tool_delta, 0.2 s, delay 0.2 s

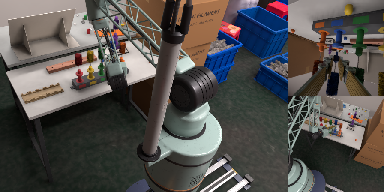R -92 944 1382, -16 24 96, -99 0 -17, 18. Base. Camera 1858, 8 67 74, 99 -11 0

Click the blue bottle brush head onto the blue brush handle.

R504501501500500500482 B500500500
